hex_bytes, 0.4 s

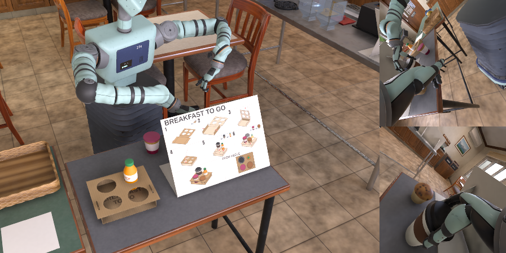R 16 970 1311, 20 98 -1, 98 -20 -5, 80, tips 13 -9 104, 18 84 105, 3 84 105. L 101 970 1608, 7 99 8, 63 -10 77, 0, tips 54 -81 67, 19 -56 81, 4 -58 86. Base. Camera 1853, 0 60 80, 100 -1 0

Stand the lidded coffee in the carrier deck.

7E880E6BF7F87DC89632A8008008008008008008008008007FB7FE802800800800FFF800800800800800800800800800800800800
